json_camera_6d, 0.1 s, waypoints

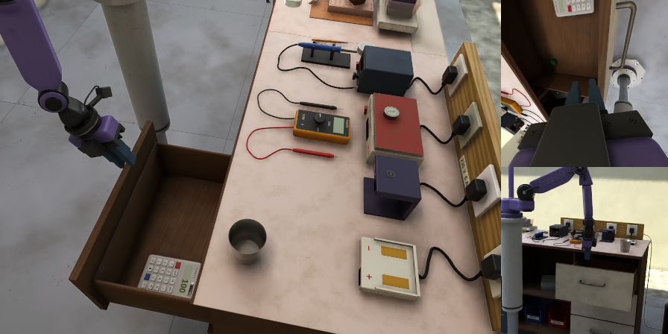R -288 -16 828, 34 53 78, -94 15 31, 18. Camera 1452, 4 -59 -80
{"arm": {"position": [-0.288, -0.016, 0.828], "rotation": [-0.053, 0.835, -0.548, -0.938, 0.146, 0.313], "gripper": 0.018}}

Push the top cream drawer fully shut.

{"arm": {"position": [-0.340, -0.003, 0.835], "rotation": [-0.103, 0.818, -0.566, -0.927, 0.127, 0.353], "gripper": 0.018}}
